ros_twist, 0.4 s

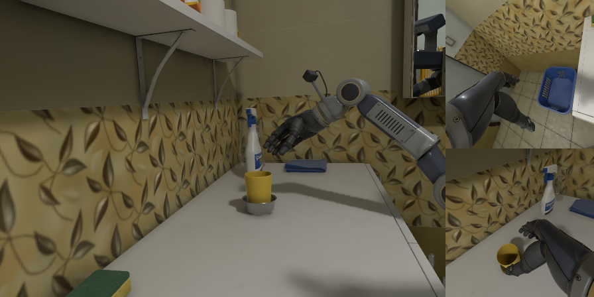R 312 -707 169, 69 -18 -70, -25 -97 0, 86, tips 15 -4 124, 22 98 125, 4 97 125, -12 98 122, -28 98 106. L 550 -28 249, 0 0 -100, -100 0 0, 96, tips 15 12 123, 21 -106 124, 4 -106 125, -13 -107 122, -28 -104 102. Camera 831 0 304, -45 -88 -15, -88 46 -6

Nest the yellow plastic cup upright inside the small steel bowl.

right_twist: {linear: {x: -0.043, y: 0.009, z: 0.066}, angular: {x: 0.00, y: 0.00, z: 0.00}}
right_gripper: {position: 0.086}
right_thumb: {thumb_x: 0.000, thumb_y: 0.000, thumb_z: 0.000}
right_index: {index_x: 0.000, index_y: 0.000, index_z: 0.000}
right_middle: {middle_x: 0.000, middle_y: 0.000, middle_z: 0.000}
right_ring: {ring_x: 0.000, ring_y: 0.000, ring_z: 0.000}
right_little: {little_x: 0.000, little_y: 0.000, little_z: 0.000}
left_twist: {linear: {x: 0.000, y: 0.000, z: 0.000}, angular: {x: 0.00, y: 0.00, z: 0.00}}
left_gripper: {position: 0.096}
left_thumb: {thumb_x: 0.000, thumb_y: 0.000, thumb_z: 0.000}
left_index: {index_x: 0.000, index_y: 0.000, index_z: 0.000}
left_middle: {middle_x: 0.000, middle_y: 0.000, middle_z: 0.000}
left_ring: {ring_x: 0.000, ring_y: 0.000, ring_z: 0.000}
left_little: {little_x: 0.000, little_y: 0.000, little_z: 0.000}
